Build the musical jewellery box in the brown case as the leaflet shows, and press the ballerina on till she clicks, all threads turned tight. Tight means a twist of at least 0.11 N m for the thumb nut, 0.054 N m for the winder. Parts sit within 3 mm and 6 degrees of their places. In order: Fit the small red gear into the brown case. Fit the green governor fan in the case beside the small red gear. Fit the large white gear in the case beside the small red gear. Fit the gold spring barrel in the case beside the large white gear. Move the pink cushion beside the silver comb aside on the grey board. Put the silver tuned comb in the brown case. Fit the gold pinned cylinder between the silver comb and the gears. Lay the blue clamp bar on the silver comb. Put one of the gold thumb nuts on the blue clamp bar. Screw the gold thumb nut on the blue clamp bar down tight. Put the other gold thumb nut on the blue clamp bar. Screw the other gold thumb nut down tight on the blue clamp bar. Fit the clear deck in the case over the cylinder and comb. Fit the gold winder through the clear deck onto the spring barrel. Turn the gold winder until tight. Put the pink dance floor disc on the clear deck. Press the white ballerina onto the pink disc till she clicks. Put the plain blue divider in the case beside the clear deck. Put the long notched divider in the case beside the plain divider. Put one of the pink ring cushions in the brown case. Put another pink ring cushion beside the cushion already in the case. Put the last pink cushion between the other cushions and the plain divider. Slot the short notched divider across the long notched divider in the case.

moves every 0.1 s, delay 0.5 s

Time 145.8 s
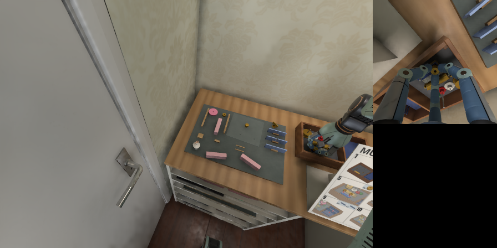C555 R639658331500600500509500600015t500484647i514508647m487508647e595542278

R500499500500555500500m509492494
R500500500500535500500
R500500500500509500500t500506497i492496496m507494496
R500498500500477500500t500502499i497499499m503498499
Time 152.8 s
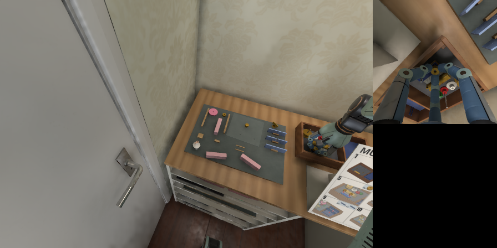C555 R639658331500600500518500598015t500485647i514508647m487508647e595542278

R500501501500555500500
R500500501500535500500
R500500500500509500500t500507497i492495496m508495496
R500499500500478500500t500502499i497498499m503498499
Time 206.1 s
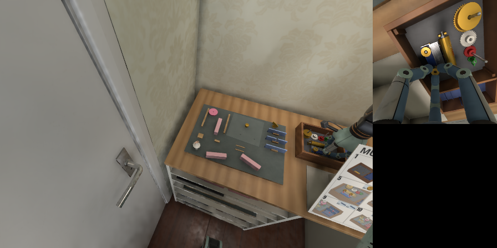C555 R649658326500600500598500519013t500486646i513506646m488508646e601545275

R500498500500440500500t500496500i504501500m497502500
R500499500500441500500
R500502500500444500500t500505500i495498500m504497500
R500503500500466500500t500506500i495498500m504497500
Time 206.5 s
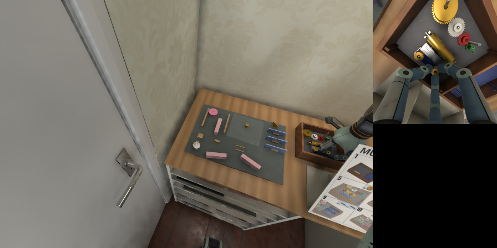C555 R649658326500600499600500502014t500486647i513507647m487508646e601545275

R500502500500495500500t500506500i494498500m504497500
R500501500500524500500t500502499i497499499m502498499
R500501500500545500500t500505497i493497496m506496496
R501501500500556500500t500508496i489494494m510493494
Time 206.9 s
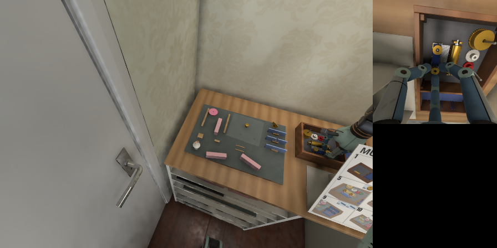C555 R649657326500600500554500584022t500482647i517508647m484510647e600544275

R501501500500558500500t500510495i488494493m511492493
R500500500500559500500
R500500500500555500500m510492494
R500500500500535500500
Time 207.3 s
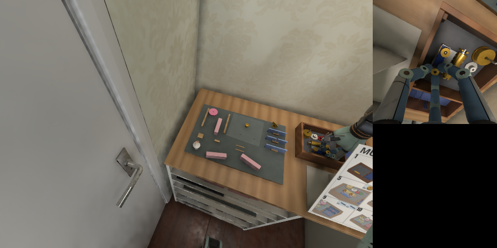C555 R649658326500600500550500586015t500485648i514507648m486509648e601544275

R500500500500509500500t500507497i491496496m507494496
R500499500500478500500t500502499i497499499m502498499
R500498499500453500500t500499500i501501500m499501500
R500497499500442500500t500497500i503501500m498502500
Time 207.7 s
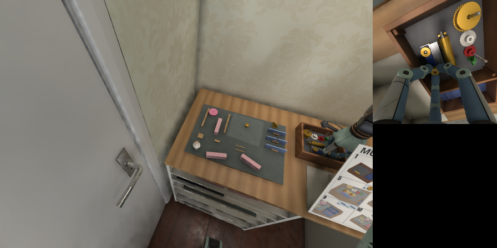C555 R649658326500600499598500519013t500486647i513506647m488509646e601545275

R500497500500441500500t500496500i504501500m497503500
R500500500500441500500
R500502500500445500500t500506499i494498499m503497500
R500503500500466500500t500506500i494498500m504496500
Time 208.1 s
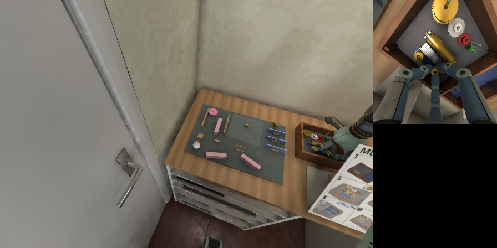C555 R649658326500600499599500513014t500485647i513507647m487508647e601545275

R500502500500494500500
R500501500500523500500t500501499i498499499m501499499
R500502500500544500500t500505497i494496496m506497497
R500502500500556500500t500508496i489495494m509494495
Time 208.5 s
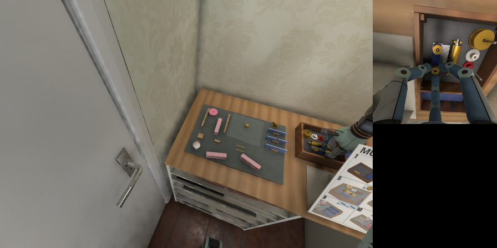C555 R649657326500600500563500578021t500482647i517508647m484511647e600544275

R500501500500559500500t500509496i487494493m511493494
R501500500500560500500m510493494
R501500500500556500500
R500500500500534500500i487495494
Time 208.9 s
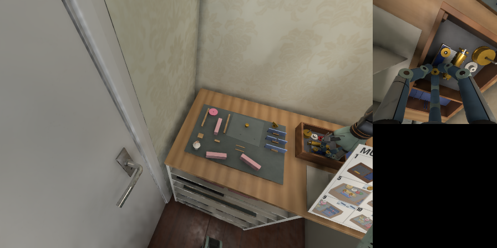C555 R649658326500600500558500582015t500485647i514507648m486509647e601544275

R500500500500513500500i487496494
hold
hold
hold
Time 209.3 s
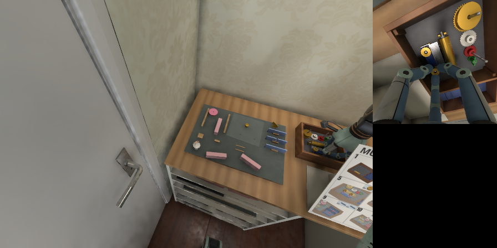C555 R649658326500600499598500518013t500486646i514506647m488508646e601545275

R501500500500496500500t500506497i490497495m507495496
R501499500500476500500t500502499i497499499m502498499
R500498500500453500500t500499500i501500500m499501500
R500498499500443500500t500497500i503501500m498502500
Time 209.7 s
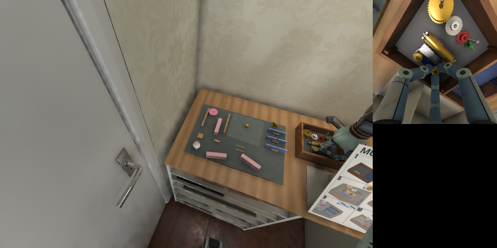C555 R649658326500600499599500488013t500486646i513506647m488508646e601545275

R500498500500441500500t500497500i504501500m498503500
R500499500500440500500
R500501500500444500500t500505500i495498500m504497500
R500503500500467501500i494499500m504497500
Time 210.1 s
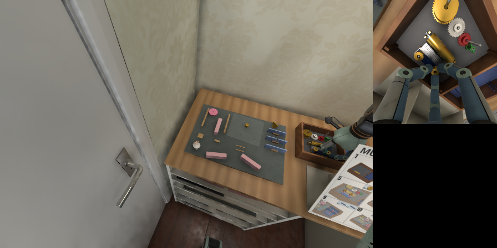C555 R649658326500600499600500503014t500486647i513507647m487507646e601545275

R500503500500494501500t500506500i494498500m504497500
R500502500500523500500t500502499i497499499m502499499
R500501500500545500500t500505497i493496496m506496497
R500501501500556500500t500508495i489494493m510493494
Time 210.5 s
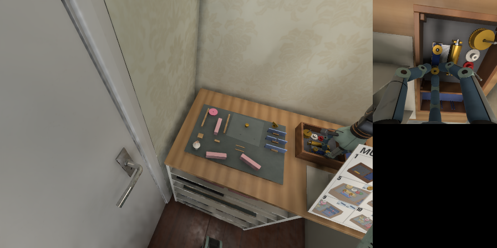C555 R649657326500600500562500578021t500482647i517508647m484510646e600544275

R500501500499559500500t500510495i488494493m511492493
R500501500500559500500m510492494
R500501500500556500500t500509496i488495494
R500500500500536500500
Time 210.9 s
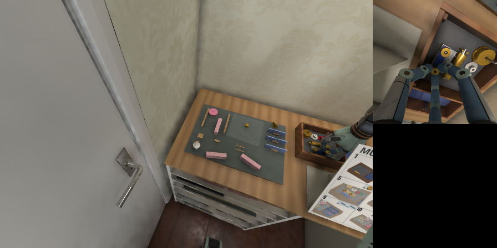C555 R649658326500600500550500587015t500486648i514507648m487509647e601545275

R500500500500508500500t500507497i491497496m507494496
R500499500500477500500t500502499i497499499m502498499
R500498500500453500500t500499500i501500500m499501500
R500498500500443500500t500497500i503501500m498502500
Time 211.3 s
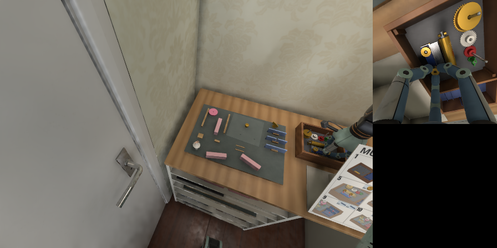C555 R649658326500600500600500509013t500486647i513506646m488509646e601545275

R500498500500440500500t500496500i504501500m497502500
R500500500500440500500
R500502500500444500500t500506500i494498500m503497500
R500502500500467500500t500506500i494499500
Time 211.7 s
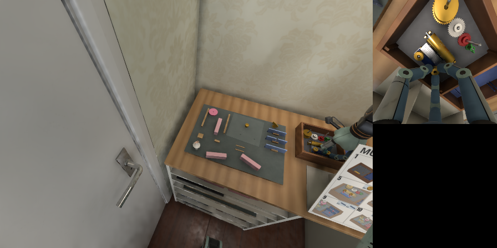C555 R649658326500600500600500503014t500486647i513507647m487508646e601545275

R500502500500494500500t500506500i494498500
R500501500500523500500t500503498i497499498m501499499
R500501500500545500500t500506497i493496496m506496497
R501501500500556500500t500509495i489494493m510493494
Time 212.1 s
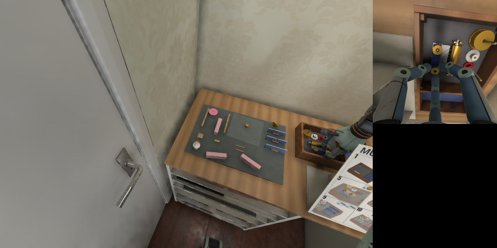C555 R649657326500600500554500584022t500482647i517508647m484510647e601545275

R501501500500558500500t500510495i487493493m511492494
R500501500500559500500
R500500500500556500500i487495494
R501500500500535500500
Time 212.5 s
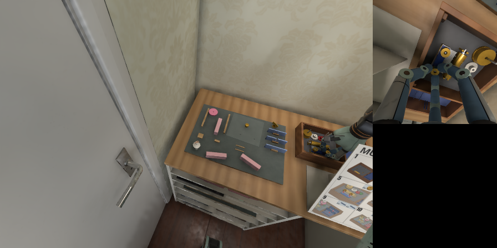C555 R649658326500600500550500586015t500486648i513507648m486509647e601545276

R501500499500510500500t500507497i490496495m507494496
R500499499500478500500t500503499i497499499m503498499
R500498499500453500500t500499500i501500500m499501500
R500497500500442500500t500497500i503501500m498502500
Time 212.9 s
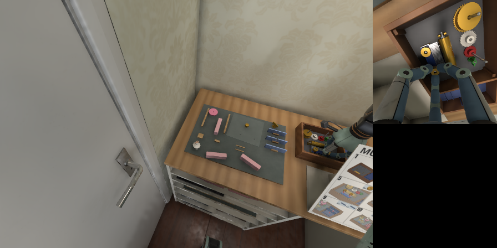C555 R649658326500600500598500519013t500486647i513506647m487508646e601545275

R500498500500440500500t500496499i504501499m497503499
R500500500500440500500m497502500
R500502500500445500500t500505500i494499500m503497501
R500502500500466500500t500504500i495499500m503497500
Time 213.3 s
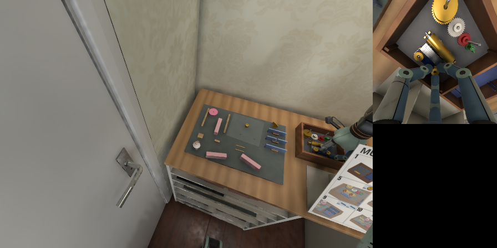C555 R649658326500600500600500502014t500486647i513507647m487508646e601545275

R500502500500494500500t500505500i495499500m504497500
R500501500500523500500t500501499i498499499m502499499
R500501500500545500500t500505498i494497497m506496497
R500501500500555500500t500508497i490495495m510493495
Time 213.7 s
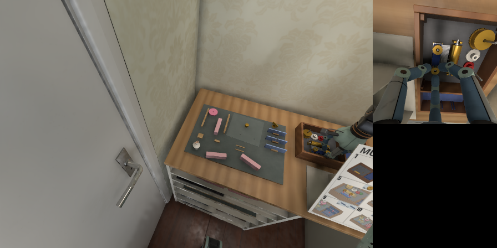C555 R649657326500600500554500584022t500482646i517508646m484511646e601544275

R500501500500559500500t500509496i487494494m511492494
R500501500500560500500i487494494
R500500500500556500500
R501500500500535500500i488495494
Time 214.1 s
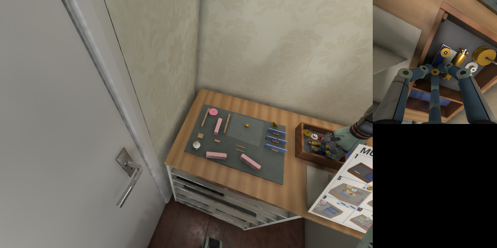C555 R649658326500600500551500586015t500485647i514507647m486509647e601545275

R501501500500513500500
hold
hold
hold
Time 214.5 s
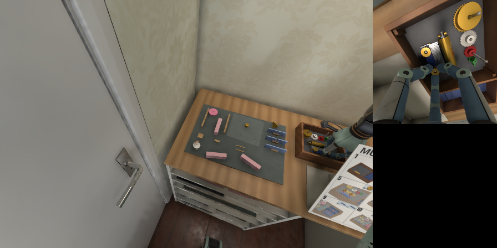C555 R649658326500600500598500519013t500487646i513506647m487508646e601545275

R500500500500496500500t500507497i491497496m508495496
R500499500500476500500t500502499i497499499m503498499
R500498500500453500500t500499500i501500500m499501500
R500498500500442500500t500497500i503501500m498502500
R500498500500441500500t500496500i504501500m497502500
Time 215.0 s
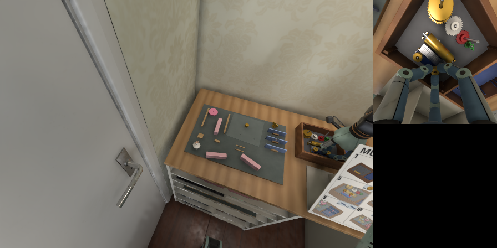C555 R649658326500600500599500488013t500486647i513506647m487508646e601545275

R500500500500440500500
R500502500500445500500t500506500i494498500m505497500
R500502500500467500500t500506500i494498500m505497500
R500502500500494500500t500506499i494498499m505497499
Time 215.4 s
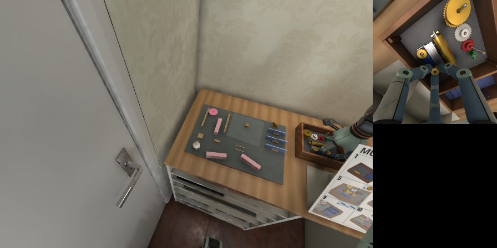C555 R649658326500600500597500523015t500485647i514507647m486508647e601545275

R500501500500523500500t500503498
R500501500500545500500t500506497i492496496m508496496
R500501500500556500500t500509495i488494493m511492493
R500501500500559500500i487494493m512491493
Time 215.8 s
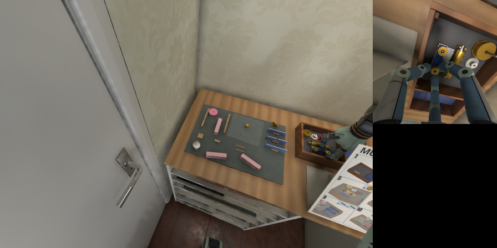C555 R649658326500600500545500589020t500483647i516508647m484509647e601544275

R500501500500559500500t500509496
R500500500500556500500
R500500500500535500500
R500500500500509500500t500507497i491496495m508494495
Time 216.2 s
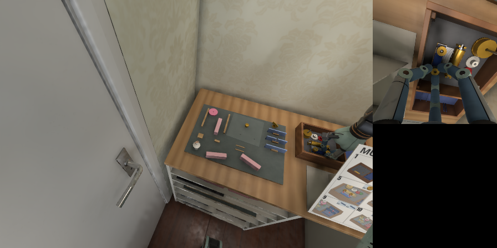C555 R649658326500600500574500567014t500486647i513507647m487509647e601545275

R500499500500478500500t500502499i497499499m503498499
R500498500500453500500t500499500i501500500m499501500
R500498499500442500500t500497500i503501500m498502500
R500498500500441500500t500496500i504501500m497503500
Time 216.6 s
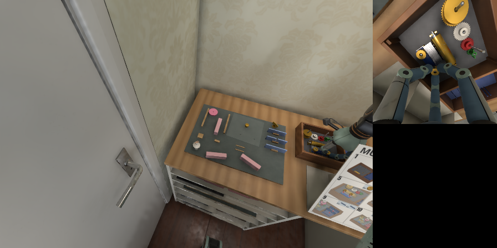C555 R649658326500600499600500492013t500486647i513506647m488508647e601545275

R500499500500440500500
R500501500500445500500t500506500i494498500m505496500
R500503500500467500500t500506499i494498499m505496499
R500503500500495500500t500506499i493497499m505496499
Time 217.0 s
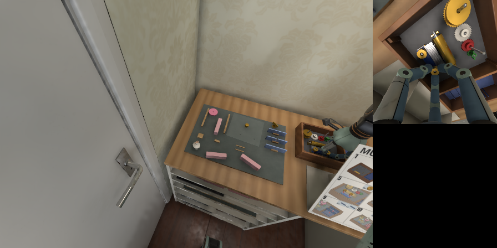C555 R649658326500600499597500523015t500485647i514507647m486508647e601545275

R500501500500523500500t500503499i496498498m503497498
R500501500500545500500t500506497i492496496m508495496
R500501500500556500500t500509495i488494493m512493493
R500501500500559500500t500510495i487493493m512492493
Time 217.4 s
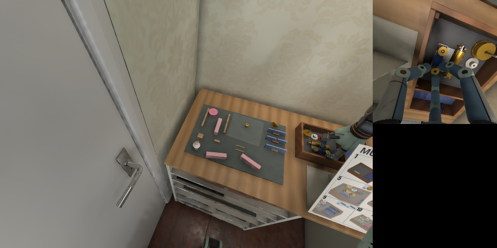C555 R649658326500600500540500592016t500485647i514508648m486509648e601544275

R500501500500559500500
R500501500500555500500t500509496
R501501500500535500500i487494493
R501500500500509500500t500507497i490496495m508494495
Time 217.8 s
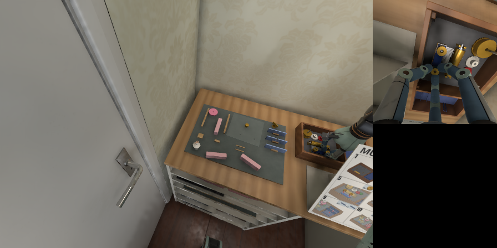C555 R649658326500600500566500575014t500486647i513507647m487508647e601544275

R500499500500477500500t500502499i497498499m503498499
R500498500500453500500t500499500i501501500m499501500
R500498500500442500500t500497500i503501500m498502500
R500498500500440500500t500496500i504502500m497503500
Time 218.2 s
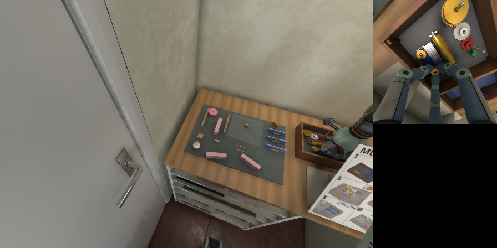C555 R649658326500600499600500499013t500486646i513506647m488508647e601545276

R500500500500441501500
R500502500500445501500t500505500i494498500m505496500
R500502500500467500500i494497499m505496499
R500502500500494500500i493497499m505496499
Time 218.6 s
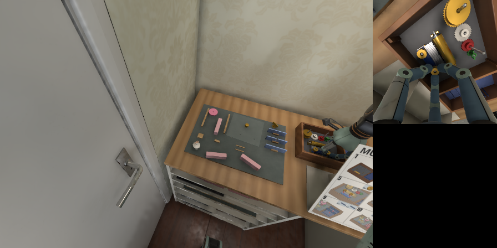C555 R649658326500600499597500523015t500485647i514507647m486508647e600545275

R500501500500523500500t500502499i496498498m503498498
R500501500500545500500t500505497i493496496m508495496
R500501500500556500500t500509495i488494493m511493493
R500501500500558500500t500510495i487494493m512492493
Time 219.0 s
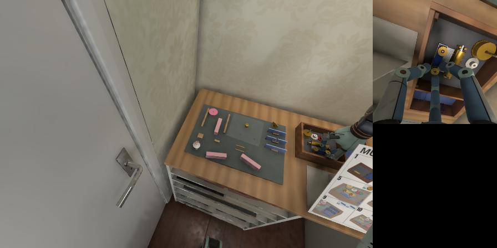C555 R649658326499600500546501589020t500483647i516509648m485510647e601545275

R500501500500559500500
R500500500500555500500m511492494
R500500500500535500500
hold
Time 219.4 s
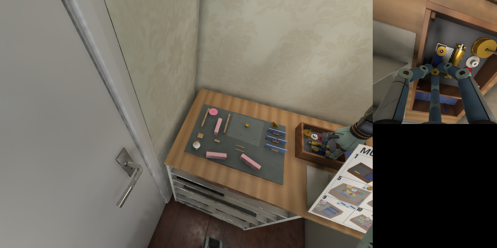C555 R649658326500600500566500575014t500485647i513507647m487508647e601545275

R500500500500502500500
hold
hold
hold
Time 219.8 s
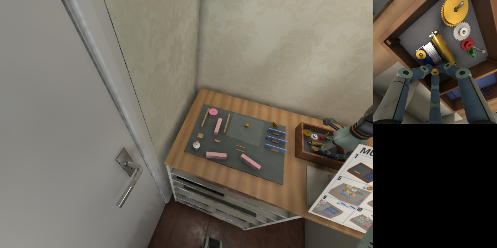C555 R649658326500600500600500499013t500486646i513506647m488508647e601545275

R500500500500496500500t500507497i490496495m508493495
R500499500500475500500t500502499i497499499m503498499
R500498500500453500500t500499500i501500500m499501500
R500498499500443500500t500497500i503501500m498502500
R500498499500440500500t500496500i504501500m497503500
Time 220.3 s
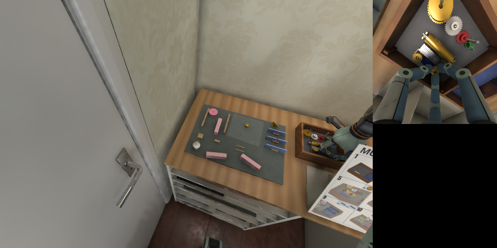C555 R649658326500600500599500488013t500486646i513506647m488508647e601545275

R500500500500440500500
R500502500500445500500t500505500i494497500m505496500
R500502500500467500500i494497499m505496499
R500502500500495500500i494497499m505496499
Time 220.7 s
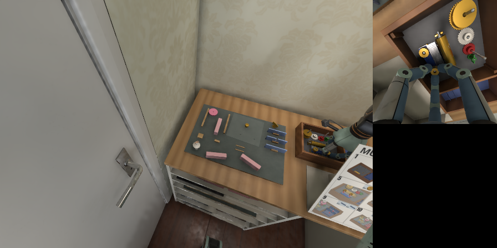C555 R649658326500600500594500533016t500484647i513508647m486508647e601545275

R500501500500523500500t500502499i495498498m503498498
R500501500500545500500t500505497i491495495m508495496
R500501500500556500500t500509495i487493493m511493494
R500501500500559500500i486493492m512492493
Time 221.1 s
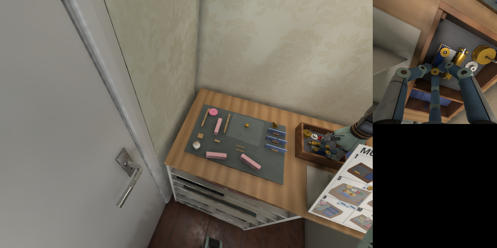C555 R649658326500600500540500592017t500484647i514508648m486509647e601545275

R500501500500560500500
R500500500500556500500i487494493
R500500500500534500500m510491494
R500500500500508500500t500507497i490496495m508493496
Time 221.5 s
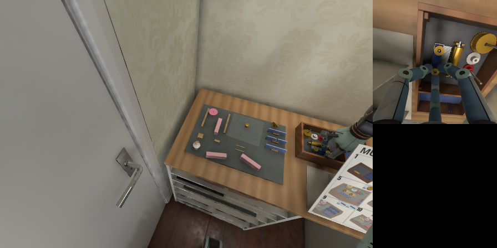C555 R649658326500600500581500559013t500486647i513506647m488509647e601545275

R500499500500478500500t500502499i496499499m503498499
R500498500500453500500t500499500i501500500m499501500
R500497499500443500500t500497500i503501500m498502500
R500498499500441500500t500496499i504501499m497503499
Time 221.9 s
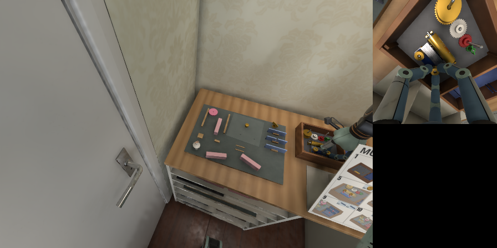C555 R649658326500600500600500492013t500486647i513506647m488509647e601545275

R500500500500441500500
R500502501500444500500t500505500i494497499m505496499
R500502501500467500500t500504501i495498500m504497500
R500502500500495500500t500504500i495498500m504497500
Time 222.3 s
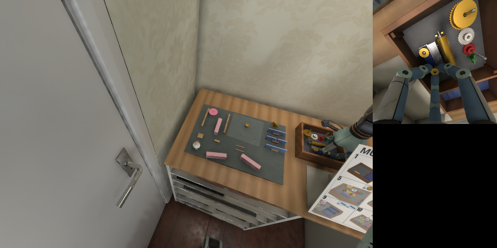C555 R649658326500600500594500534016t500484647i514508648m486508647e601545275

R500501500500523500500i497499499m502499499
R500502500500544500500t500505497i493497496m506496496
R500502500500556500500t500508496i489495494m510493494
R500501500500559500500t500508496i488494493m510493494
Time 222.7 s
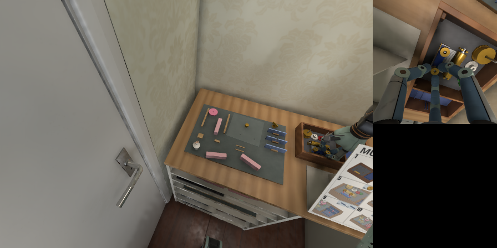C555 R649658326500600500538500593015t500484647i514507647m487508647e601545275

R500500500500560500500
R500500500500555500500i489495494
R500500500500534500500
R500500499500509500500t500506497i491496496m507495496
